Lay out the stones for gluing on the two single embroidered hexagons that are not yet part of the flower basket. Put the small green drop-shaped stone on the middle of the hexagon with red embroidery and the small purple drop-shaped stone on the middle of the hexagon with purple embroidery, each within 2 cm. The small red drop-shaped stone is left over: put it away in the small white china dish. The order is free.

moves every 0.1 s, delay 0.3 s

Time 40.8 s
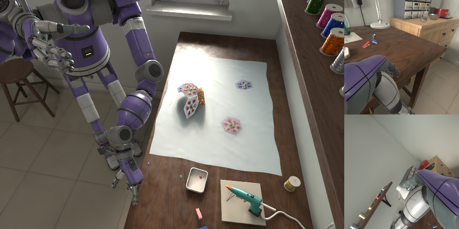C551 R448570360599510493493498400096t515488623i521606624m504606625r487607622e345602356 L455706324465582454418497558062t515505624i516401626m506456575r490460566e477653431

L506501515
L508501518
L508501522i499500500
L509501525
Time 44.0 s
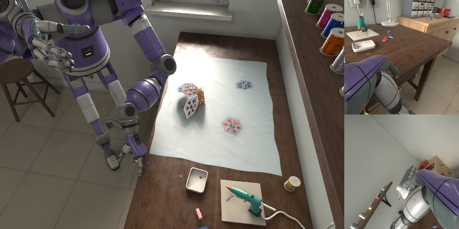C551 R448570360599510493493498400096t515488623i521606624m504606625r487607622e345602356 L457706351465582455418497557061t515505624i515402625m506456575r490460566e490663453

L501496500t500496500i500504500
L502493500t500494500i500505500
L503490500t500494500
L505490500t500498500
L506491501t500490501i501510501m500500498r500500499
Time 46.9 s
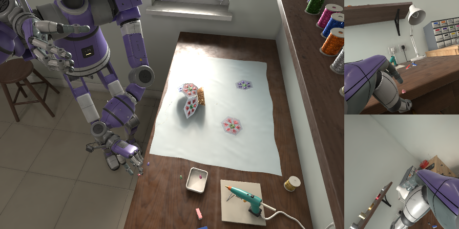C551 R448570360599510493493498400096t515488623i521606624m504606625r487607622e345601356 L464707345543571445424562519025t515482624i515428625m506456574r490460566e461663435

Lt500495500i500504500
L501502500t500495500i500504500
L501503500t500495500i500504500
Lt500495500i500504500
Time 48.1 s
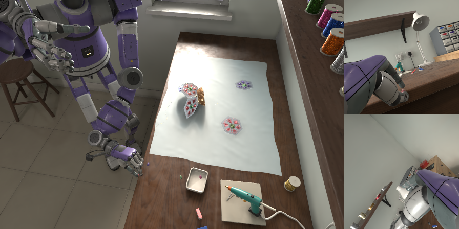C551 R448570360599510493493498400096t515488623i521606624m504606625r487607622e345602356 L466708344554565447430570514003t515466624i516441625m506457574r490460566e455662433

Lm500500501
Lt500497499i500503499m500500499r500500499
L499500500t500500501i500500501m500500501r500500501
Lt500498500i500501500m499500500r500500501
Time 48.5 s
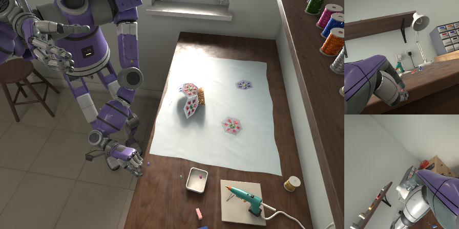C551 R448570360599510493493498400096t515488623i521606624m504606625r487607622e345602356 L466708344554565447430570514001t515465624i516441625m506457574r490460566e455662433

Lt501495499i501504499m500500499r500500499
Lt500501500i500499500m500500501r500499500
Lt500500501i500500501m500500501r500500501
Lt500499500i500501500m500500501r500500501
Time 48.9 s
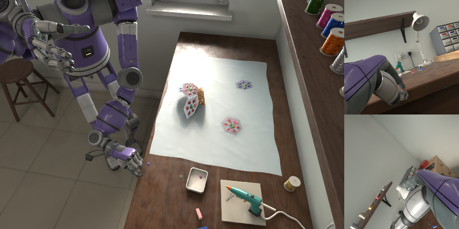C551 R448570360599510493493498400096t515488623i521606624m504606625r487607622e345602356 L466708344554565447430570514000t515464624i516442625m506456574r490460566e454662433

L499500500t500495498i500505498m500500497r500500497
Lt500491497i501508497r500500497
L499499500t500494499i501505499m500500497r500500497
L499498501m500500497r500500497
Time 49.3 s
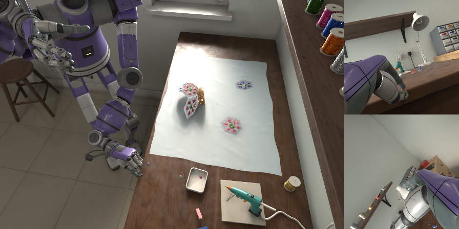C551 R448570360599510493493498400096t515488623i521606624m504606625r487607622e345602356 L466708344554565447430570514000t515462624i516444625m506456574r490460566e454662433

L499497501m500500497
L499497500t500499501i500500501m500500504r500500504
Lt500498501i500501501
L500498500i500503501r500500504
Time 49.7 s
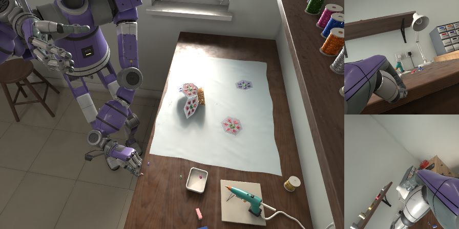C551 R448570360599510493493498400096t515488623i521606624m504606625r487607622e345602356 L465707345554565447430570514000t515459624i517447624m506456570r490459562e455662433

L499496500t500497499i500503499m500500501
L500495500t500491497i501509497m500500498r500500498
L501494500t501492498i501506498m500500497r500500497
L504494500t500497499i500501500m500500497r500500497
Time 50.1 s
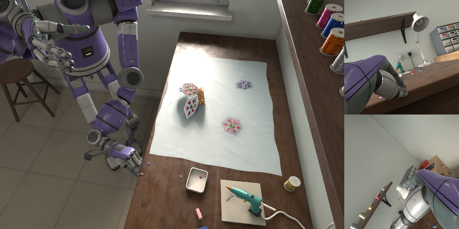C551 R448570360599510493493498400096t515488623i521606624m504606625r487607622e345602356 L465706345554565447430570514000t515459625i516446626m506456574r490460566e456662433

L508493498t500497499i500499500m500500499r500500499
L515494497m500500501r500500501
L519495496t501494498i501504499m500500501
L522495496t500496499i501500500
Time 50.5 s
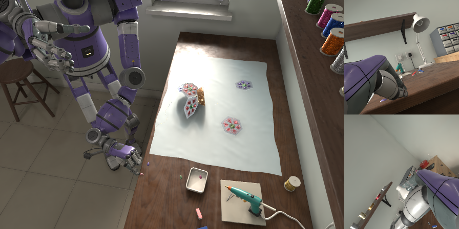C551 R448570360599510493493498400096t515488623i521606624m504606625r487607622e345602356 L466704345554565447430570514000t515460625i517449626m506456571r490460563e458662433

L522496496m500500501r500500501
L514498497t500494498i500503499m500500501r500500501
Lt501495498i500502499m500500499r500500499
L500500500t501496499i500501500m500500499r500500499
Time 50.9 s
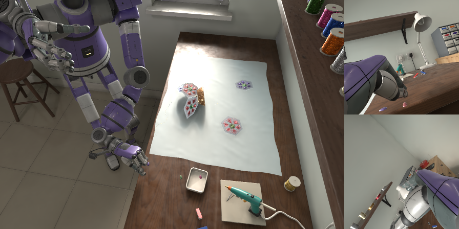C551 R448570360599510493493498400096t515488623i521606624m504606625r487607622e345602356 L474702343554565447430570514000t515460625i517449626m506456572r490460564e464661434

Lm499500500r500500499
Lt500497499i500499500m500500501r500500501
Lt500494498i500503499r500500501
Lm500500498r500500499
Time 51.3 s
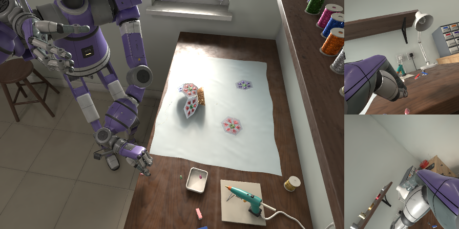C551 R448570360599510493493498400096t515488623i521606624m504606625r487607622e345602356 L476701343554565447430570514000t515460625i517449626m506456572r490460564e465661434

Lt500496499i500500499m500500499
Lr500500499
Lm500500501r500500501
Lt501498499i500498500
Lm500500502r500500502
hold
Lt500496499i500499500
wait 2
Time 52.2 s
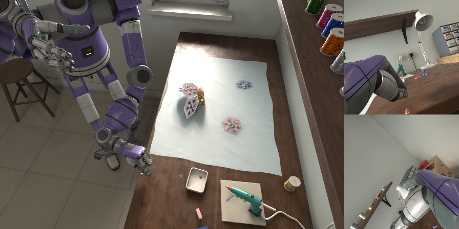C551 R448570360599510493493498400096t515488623i521606624m504606625r487607622e345602356 L476702343554565447430570514000t514461625i518450625m506457574r490460565e465661434

Lt501497499i500498500
hold
hold
Lt500496499
Li500499500
hold
Li500498500
hold
Lt501497499
hold
Lt500497499
hold
Lt500496499
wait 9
L497500501499500501500t500498499
L493501502i500497501
L489502503t500505499i499490501
L487503504t500501500i499494501
L486504505t500506500i498492500
L485506505t501501500i499495499
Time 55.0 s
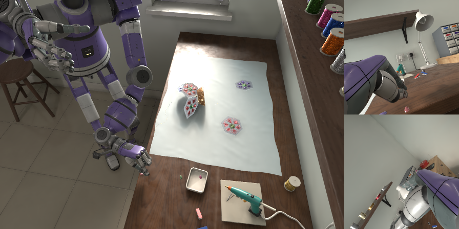C551 R448570360599510493493498400096t515488623i521606624m504606625r487607622e345602356 L473702343553565446429569514000t514462624i518447626m506457574r490460565e464662434

L486507504t501506500i499491499
L488507503t501501500i500497500
L491507503t500506500i499494500
L493507502t500512501i499490500
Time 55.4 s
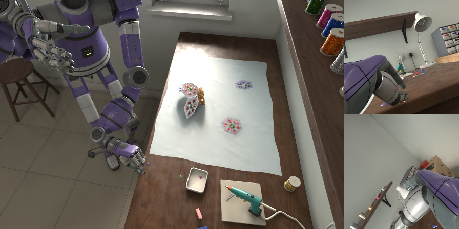C551 R448570360599510493493498400096t515488623i521606624m504606625r487607622e345602356 L467704345553565446429569514002t515466624i516441625m506456574r490460565e460663435

L497506501t500510500i499491500
L499505501
Lt500501500
L500501500
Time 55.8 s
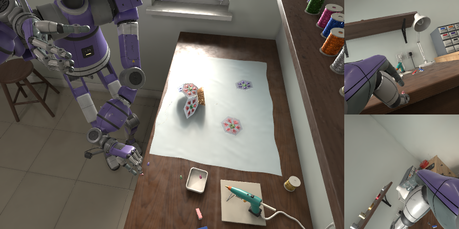C551 R448570360599510493493498400096t515488623i521606624m504606625r487607622e345602356 L465707346554565446429569513017t515475624i515431626m506456574r490460565e456663435

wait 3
L501500499t500497499i500503499
L503499499t501489498i501510498m500500499r500500499
L504500499t500495500i500504500m500500501r500500501
L503501500t501491498i501508498m500500499r500500499
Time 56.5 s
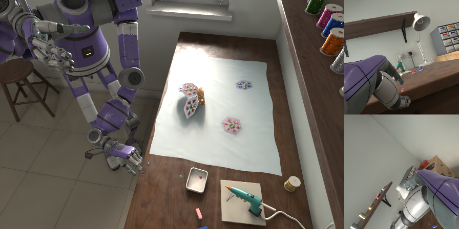C551 R448570360599510493493498400096t515488623i521606624m504606625r487607622e345602356 L465707346553565446429569513018t515476624i515430626m506456574r490460565e456663435

L502502500t499503501i499497501m500500501r500500501
L502502500t499501500i499500500
L502503500t501486496i502514495m500500499r500500499
L501503500t500500501i500500501m500500501r500500501
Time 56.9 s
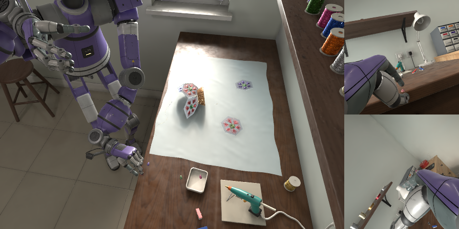C551 R448570360599510493493498400096t515488623i521606624m504606625r487607622e345602356 L466708346553565446429569514005t516467623i516438624m506457573r490460565e456663435

Lt501495499i501504499m500500499r500500499
L500502500t500501500i499498500m500500499r500500499
Lt500497499i500503499m500500498r500500498
L498501500m500500498r500500498
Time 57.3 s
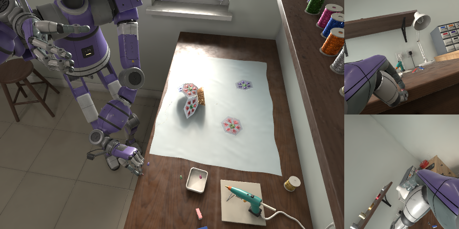C551 R448570360599510493493498400096t515488623i521606624m504606625r487607622e345602356 L466709346554565446429569513001t516465623i516441624m506457574r490460566e456663435

L497501500t500498500m500500498
L497501501
L498501501m500500499r500500499
L498501501t499506502i499496502m500500502r500500503
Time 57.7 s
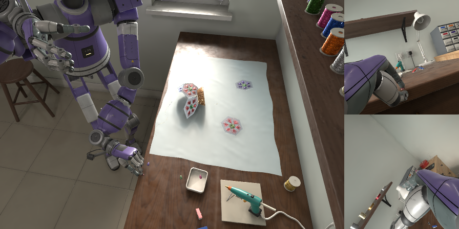C551 R448570360599510493493498400096t515488623i521606624m504606625r487607622e345602356 L466709346554565446429569513000t516464622i516440624m506456572r490460564e455663434

hold
Li499496501
Lm500500502
hold
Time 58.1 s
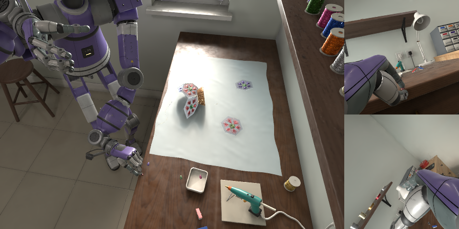C551 R448570360599510493493498400096t515488623i521606624m504606625r487607622e345602356 L465709346553565446429569514003t515465624i515438626m506456572r490460564e454663435

Li500501500
hold
L500501500
L499501500501500499500
L498501501i500501499
L498501501i500502499
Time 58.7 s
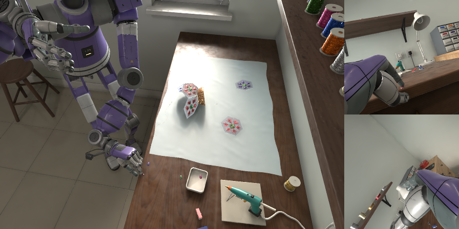C551 R448570360599510493493498400096t515488623i521606624m504606625r487607622e345602356 L465709346554565446429569513007t515468625i515436626m506456574r490460566e454663435

L498501501
L497500500
L497500500i500503500
L498500500
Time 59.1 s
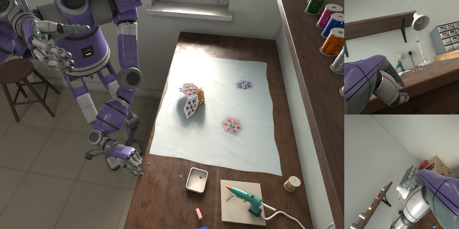C551 R448570360599510493493498400096t515488623i521606624m504606625r487607622e345602356 L464709346554565447430570514007t515468625i515436626m506456574r490460566e454663434

Li500503499
L499501500
Li500504499
hold
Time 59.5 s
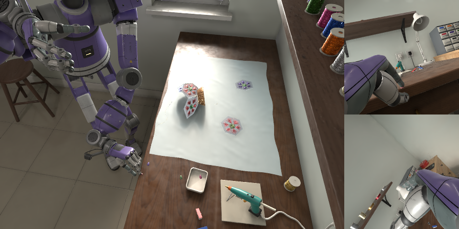C551 R448570360599510493493498400096t515488623i521606624m504606625r487607622e345602356 L463709346554565447430570514007t515469625i515437626m506456574r490460566e453663434

hold
L501500500500500501500e504498498
L502499500
L504498499i501504499
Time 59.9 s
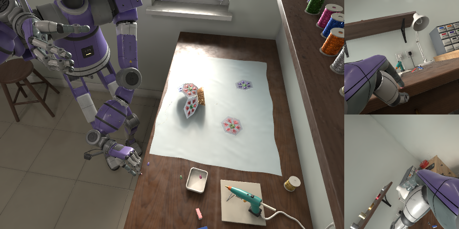C551 R448570360599510493493498400096t515488623i521606624m504606625r487607622e345602356 L463709346554565447430570514007t515469625i515437626m506456574r490460566e453663434

L504498499
L505497499
L505497499
L504499499i499498500
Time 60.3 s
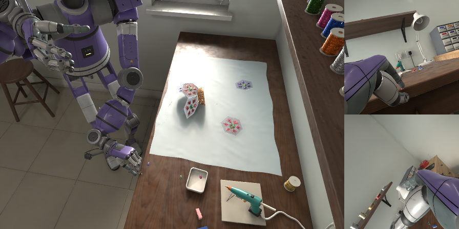C551 R448570360599510493493498400096t515488623i521606624m504606625r487607622e345602356 L464709346554565447429569514005t515469625i516440625m506456574r490460566e455663434

Lt500499500
L500501500t501495499i500502500m500500499r500500499
L499501500t500497500i500499501m499500500r500501500
L499502500t500497499i500499500r500501500
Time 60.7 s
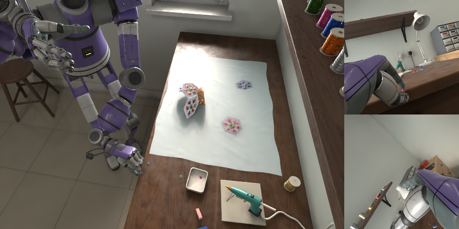C551 R448570360599510493493498400096t515488623i521606624m504606625r487607622e345601356 L466708346554565447429569514006t515468625i516439625m506456574r490460566e456663434

Lt500494499i500504499m500500499r500500499
Lt501490497i501508497m501500497r500500497
Lt501494499i501505499
Lm500500497r500500497
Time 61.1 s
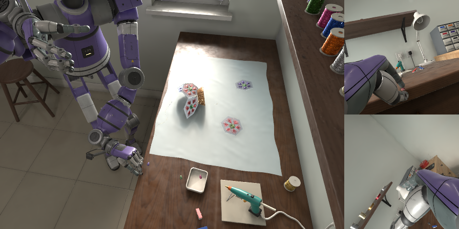C551 R448570360599510493493498400096t515488623i521606624m504606625r487607622e345601356 L466709346554565447429569514001t515464624i516440625m506456574r490460566e456663434

Lm500500497r500500497
Li500505499m500500497
L499500500t500497499m500500497r500499498
Li501506498
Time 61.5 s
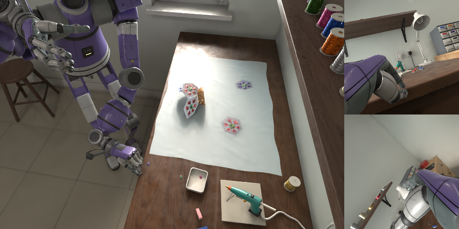C551 R448570360599510493493498400096t515488623i521606624m504606625r487607622e345601356 L465709346554565447429569514000t516460623i516441625m507456570r490460562e456663434

Lt500496499i501506498
L500501500r500499500
hold
hold
hold
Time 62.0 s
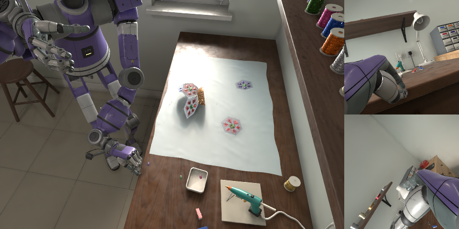C551 R448570360599510493493498400096t515488623i521606624m504606625r487607622e345601356 L465709346554565447429569514000t515460624i516441625m507456567r490458560e456663434

Lt500497499i500504499
Lt500499500i500501500
L500501500t500501500i500499500
Lt500502500i500499500
L501500500t500502500i500498500
L502499500t500503500i500498500
L503498500t500501500i500500499
L503499499
Lt500502500i500501500m500500502r500501502
L500501500r500501503
L499502500t500503501m500500502
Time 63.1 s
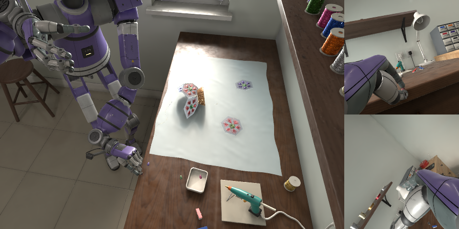C551 R448570360599510493493498400096t515488623i521606624m504606625r487607622e345601356 L466708346554565447429569514000t515463623i516441624m507456567r490458560e457663434

L499503500m500500502r500500502
L498503500m500500502
hold
Lm500500501
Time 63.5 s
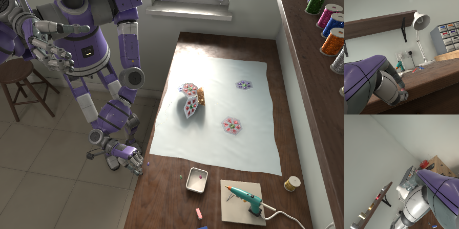C551 R448570360599510493493498400096t515488623i521606624m504606625r487607622e345601356 L466709346554565447429569514002t515465624i516440625m507456569r490459563e456663434

L500502500
Li500503500
L500502500500500501500
Li500504500
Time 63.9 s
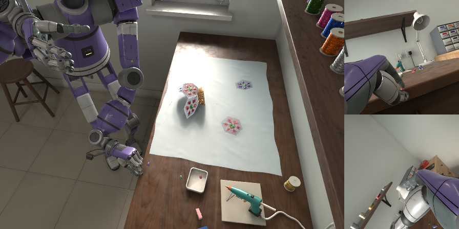C551 R448570360599510493493498400096t515488623i521606624m504606625r487607622e345601356 L465709346554565446429570514004t515466624i516439625m507456571r490459564e455663434

L501502501i500505499
hold
Li500506498
L499503501
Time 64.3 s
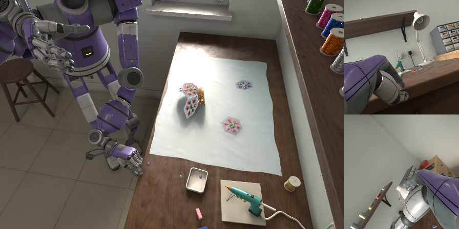C551 R448570360599510493493498400096t515488623i521606624m504606625r487607622e345601356 L465709346553565446429569514004t515466624i515438626m507456571r490459564e455663434

Lt500499500m499500503r500501503
L499502501i501505499m499500502
L500501501t500497500i501503499m500500502r500500502
L501501501t500496499i501506498
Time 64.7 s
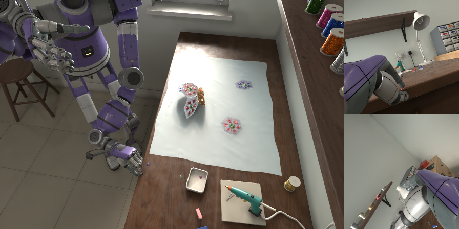C551 R448570360599510493493498400096t515488623i521606624m504606625r487607622e345602356 L465709346553565446429569514004t515466624i515438626m506456572r490460564e455663434

L501500500t500493498i501509497m500500498r500500497
L501499500m500500497r500500497
Lm500500497r500500497
L500499500m500500497r500500497
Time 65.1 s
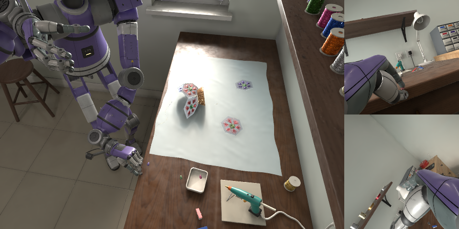C551 R448570360599510493493498400096t515488623i521606624m504606625r487607622e345602356 L465709346553565446429569514000t515463624i516439625m506456574r490460566e455663434

L500498500t501496498i501507498m500500497r500500497
L500497500t501494498i501508498m500500497r500500497
L500497500t501495498m500500497r500500497
L500496500t500497499m500500497r500499498
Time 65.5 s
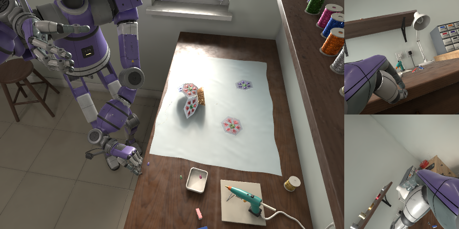C551 R448570360599510493493498400096t515488623i521606624m504606625r487607622e345601356 L465708346553566446429569514000t515460623i516444624m506456569r490460561e456663434

L500496500t500495498i501505498m500500497r500499498
L500496500t500501502i500499502m500500508r500500507
Lr500501508
Lt500500501i500501501
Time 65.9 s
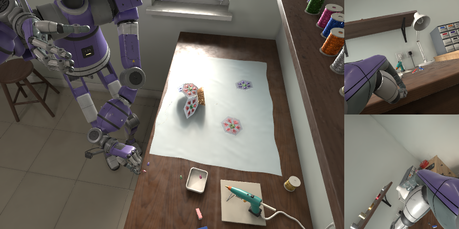C551 R448570360599510493493498400096t515488623i521606624m504606625r487607622e345601356 L465707346553566446429569514000t516459622i517447624m506456566r490459559e457663435

L500500500i500503500
L500498500t500495498i500506498m500500499r500500499
L500496500500500499500t501491497i502510496m500500497r500500497
L503494499t501489497i502511496
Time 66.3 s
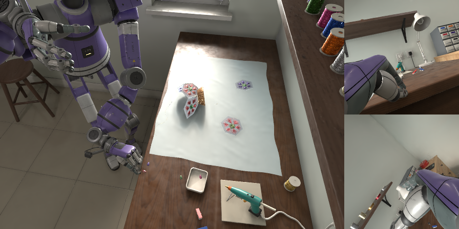C551 R448570360599510493493498400096t515488623i521606624m504606625r487607622e345601356 L465706346553566446429569514000t515460624i516446626m506456574r490460566e458663435

L507493498t500496499i500503499m500500497r500500497
L513493497i500503499m500500497r500500497
L518495497t500497499m500500497
L522496496m500500497r500499498
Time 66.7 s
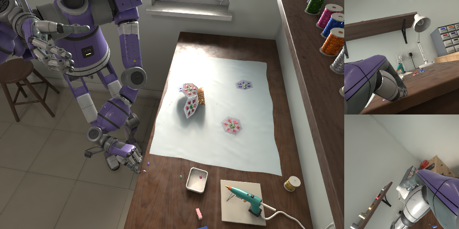C551 R448570360599510493493498400096t515488623i521606624m504606625r487607622e345601356 L466704346554565446430570514000t515458624i517448625m506456572r490460563e459663435

L523496496m500500499
L517497497
hold
hold
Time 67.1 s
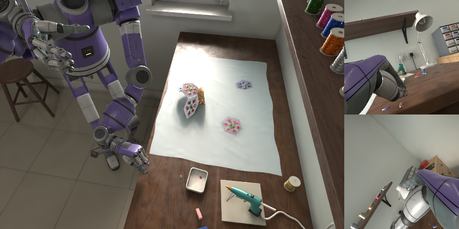C551 R448570360599510493493498400096t515488623i521606624m504606625r487607622e345601356 L474702344554565447429570514000t515459624i516447625m507456568r490459560e465662435

hold
L497501502500501500500t501498499i501503499r500500501
L495502504500502500500t500500499i500501499m500500502r500500502
L493503506500503500500t500506500i499494500m500501505r500501504
L491504507500503500500t500505500i500495500m500500506r500501505
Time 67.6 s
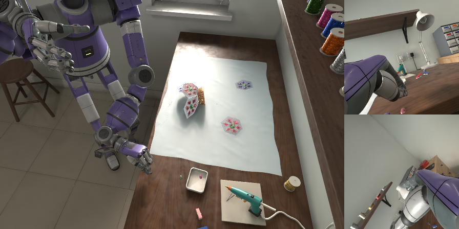C551 R448570360599510493493498400096t515488623i521606624m504606625r487607622e345601356 L476701344554565446429570514000t515459624i516447625m506456568r490459560e467662436

L491506507500504500500t500509501i499491501m500501503
L490507507500504500500t500504500i499496500m500500502
L490507507500503500500t500508500i499492500
L492507506500502500500t500502500i499498500
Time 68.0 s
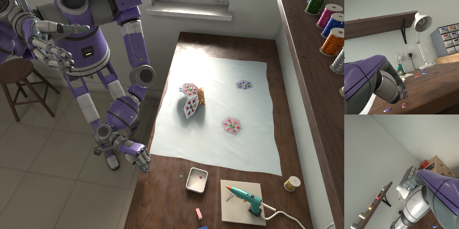C551 R448570360599510493493498400096t515488623i521606624m504606625r487607622e345601356 L473703347551565444430569517000t515464624i516443625m507456573r490460565e468664438

L494508504t500510501i500493500
L496508503t499514502i500494500
L498508502t498518502
L499508501t497522503
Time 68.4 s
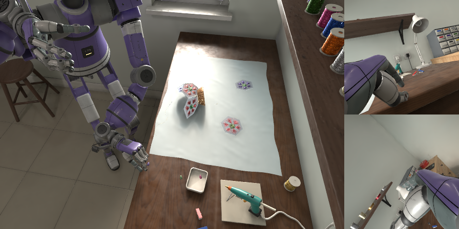C551 R448570360599510493493498400096t515488623i521606624m504606625r487607622e345601356 L470705349549565442431570519003t516465623i515436625m507457575r490460566e468665440

Lt496525504
Lt495529504
L499506501t495532504
Lt494535504
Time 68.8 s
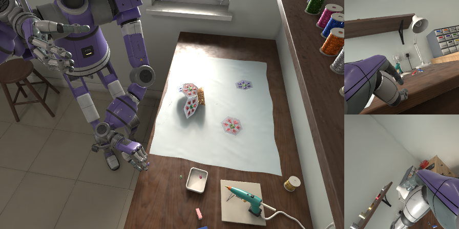C551 R448570360599510493493498400096t515488623i521606624m504606625r487607622e345601356 L469706349549565442431570519002t518461620i515431625m507457575r490460566e467666440

Lt494537504
L498505501t494538503
L497502501502501501500t494540503i500498500e503498499
L496502502t494540502
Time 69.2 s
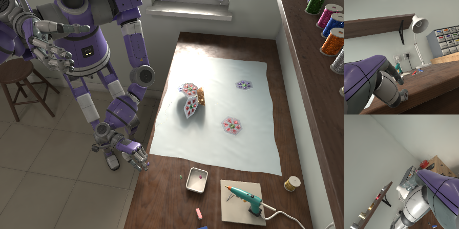C551 R448570360599510493493498400096t515488623i521606624m504606625r487607622e345602356 L469706349549564441431570519004t518463621i515431625m507457575r490460566e467666440

L495503502t494540500i500497500
L494506505t496527500i500499500
L495502506t502487500
L496507509t503476501
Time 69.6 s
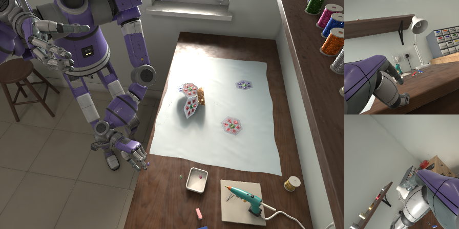C551 R448570360599510493493498400096t515488623i521606624m504606625r487607622e345602356 L468705350548566442431569521032t513490625i515429625m507457575r490460566e468665440

L496509509t503479500
L498508506
L499505503
hold
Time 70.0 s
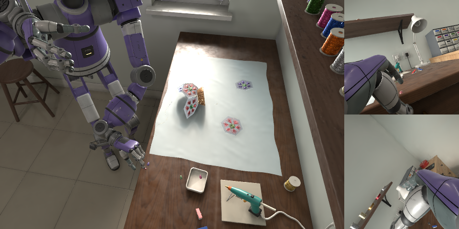C551 R448570360599510493493498400096t515488623i521606624m504606625r487607622e345601356 L466707353548566442431569521028t514485625i515428626m507457575r490460566e467667442

Lt500499500
hold
hold
L504499499500503500500
